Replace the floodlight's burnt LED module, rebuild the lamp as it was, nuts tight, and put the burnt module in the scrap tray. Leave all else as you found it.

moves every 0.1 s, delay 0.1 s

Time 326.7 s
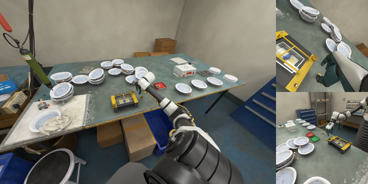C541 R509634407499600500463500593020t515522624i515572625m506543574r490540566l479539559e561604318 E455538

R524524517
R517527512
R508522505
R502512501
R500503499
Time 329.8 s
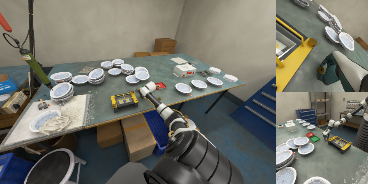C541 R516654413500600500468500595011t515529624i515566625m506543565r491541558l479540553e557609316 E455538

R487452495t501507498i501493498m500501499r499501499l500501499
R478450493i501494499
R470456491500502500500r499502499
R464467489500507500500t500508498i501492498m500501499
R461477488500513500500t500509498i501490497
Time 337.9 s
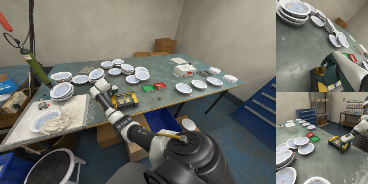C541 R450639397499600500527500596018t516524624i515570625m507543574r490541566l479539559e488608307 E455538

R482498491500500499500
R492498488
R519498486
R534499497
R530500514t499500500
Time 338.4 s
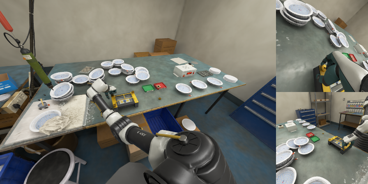C541 R453639393500600500526500596020t516524624i515575626m507543574r490540566l479539559e491612304 E455538

R501497523i500494500
R473498521i500498500
R463499502
R472497483t509507500i500501500
R500498474i500501500
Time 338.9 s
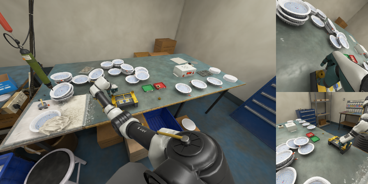C541 R445639398501600500526500596019t514522625i515569625m507543574r490540566l479539559e484603308 E455538

R528498477
R537498495
R530500514i499493499
R500497523t499500500i499494499
R472498520i499498500
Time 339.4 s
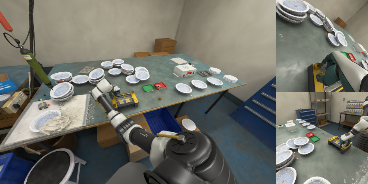C541 R455639397500600500526500596018t516524624i516571625m507543574r490540566l479539559e490609308 E455538

R464498502
R472497483t510507500
R500499475t506506500
R527498477t501502500
R536498495t499500500
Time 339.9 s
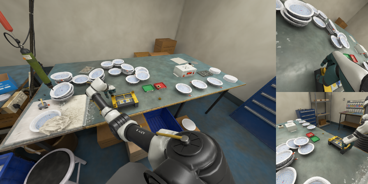C541 R449639394500600501526499597020t516524625i516576626m507543574r490540566l479539559e488610304 E455538

R529499513
R501497523
R473498521
R464498503
R471497483t510507500
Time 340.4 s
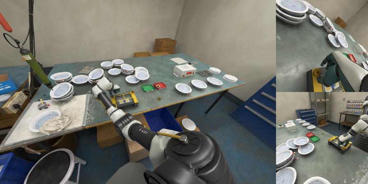C541 R449640401501600499526501596027t506515624i515570626m507543574r490540566l479539559e484603310 E455538

R500499474t506508500
R528498477t502502500
R536497495
R528499514t499499500
R500498523
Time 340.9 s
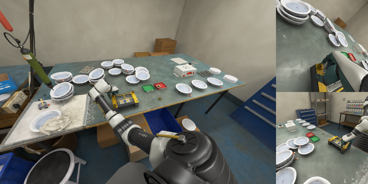C541 R455639396500600500526500596018t516524625i515570626m507543574r490540566l479539559e491611306 E455538

R473498521
R464498502
R470497483t510507500
R499499474t507508499
R527498477t502502500
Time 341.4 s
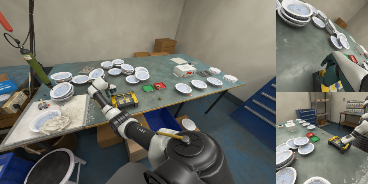C541 R445639396500600500526500596019t515523625i515570626m507543574r490540566l479539559e485606306 E455538

R537498495
R529499514t499499500
R500497523t499500500
R472498520
R463498502
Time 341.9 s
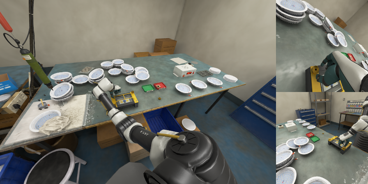C541 R453639400501600500527500596021t510520624i515570626m507543574r490540566l479539559e487606310 E455538

R471497483t510508500
R500499475t506507500
R528498477t501502500
R537498495
R529499514t499499500
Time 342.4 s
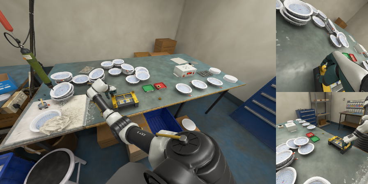C541 R453639393500600500526500596019t515524625i515573626m507543574r490540566l479539559e491612304 E455538

R500497523
R472498520
R464498502
R471497483t510508500
R499499475t506508499
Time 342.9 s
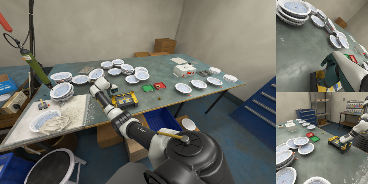C541 R445639398501600500526500596020t514522625i515570626m507543574r490540566l479539559e484603308 E455538

R528498477t501502500
R537497495
R529499514
R499498523
R472498520
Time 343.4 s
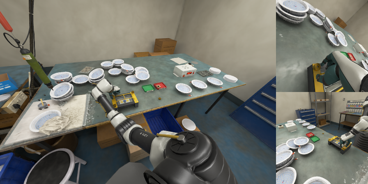C541 R455639397500600500526500596018t515523625i515570626m507543574r490540566l479539559e490609308 E455538

R464498502
R472497483t511508500
R500499474t506508499
R527498477t501502500
R536497495
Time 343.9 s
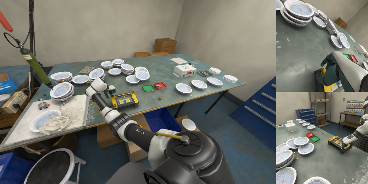C541 R449639394500600501526499597020t516525624i515575626m507543574r490540566l479539559e488610304 E455538

R529499514t499499500
R500497523
R473498520
R463498502
R471497483t510508500
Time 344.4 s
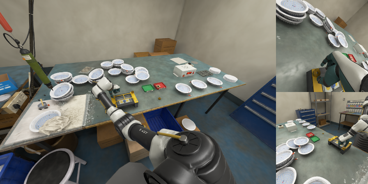C541 R449640401501600499526501596027t506514624i515570626m507543574r490540566l479539559e484603310 E455538

R500499475t506508500
R528498477t501502500
R536498495
R528499514
R500497523
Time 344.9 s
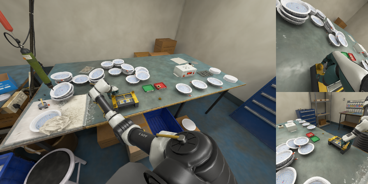C541 R455639396500600500526500596018t515524624i515570626m507543574r490540566l479539559e491611306 E455538

R473498520
R464498502
R470497483t511507500
R499499475t507508500
R527499477t501502500
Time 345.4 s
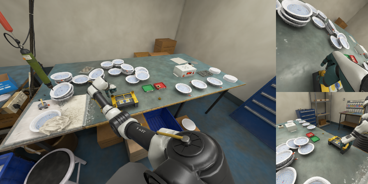C541 R445639396500600500526500596018t515523624i515570626m507543574r490540566l479539559e485606306 E455538

R535498486
R523499492t499499500
hold
hold
hold
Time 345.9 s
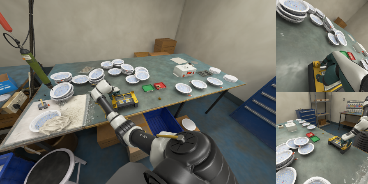C541 R454639392500600500526500596018t515524625i515570626m507543574r490540566l479539559e490613303 E455538

hold
R501498501
R505498513
R504498525
R487497526
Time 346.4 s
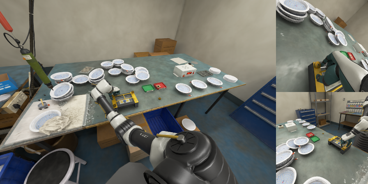C541 R455639397500600500527500596018t515524625i515570626m507543574r490540566l479539559e491610307 E455538

R468498514
R466497494
R480497478t511512500
R511499473
R534498482t501501500
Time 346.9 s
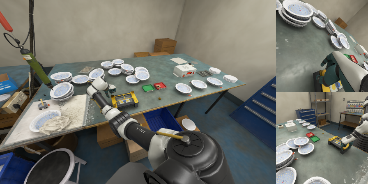C541 R445640395501600500526500596018t515524625i515570626m507543574r490540566l479539559e486608305 E455538

R535498503
R519499519t499499500i500493499
R488497524i500498500
R466498515
R465497495
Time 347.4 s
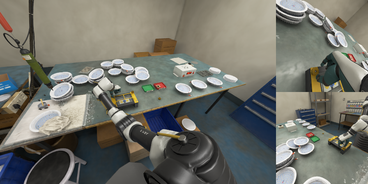C541 R452640400501600499527500596024t506518624i515570626m507543574r490540566l479539559e486604310 E455538

R480497481t512511500
R512499476
R534498483t501502500
R533498501t499500500
R517499515i500496499
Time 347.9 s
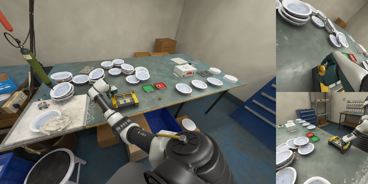C541 R453639394500600500527499596018t516524624i515572626m507543574r490540566l479539559e491612305 E455538

R487497521
R466498513
R466497494
R482497480t510509500
R504500479
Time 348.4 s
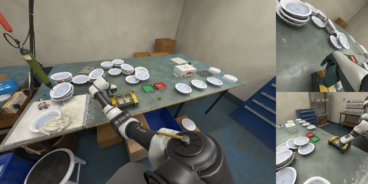C541 R446639398501600500526500596019t514522624i515570625m507543574r490540566l479539559e484605307 E455538

R517497489t501501500
R521497493
R521499493
R517499505t499500500
R510498520i500495499
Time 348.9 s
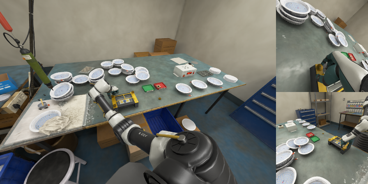C541 R453639394500600500526500596018t516524624i515571625m507543574r490540566l479539559e490612305 E455538

R498497521i500499500
R485499510
R479498505
R478498504t509505500
R480497492t514509500
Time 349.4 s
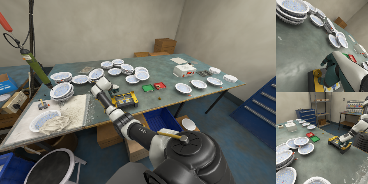C541 R450640401501600499526500596026t504515624i515570625m507543574r490540566l479539559e485604311 E455538

R486497478t514513500
R501499477t504505500
R515498487t498500500
R521497493
R522499493t497498500
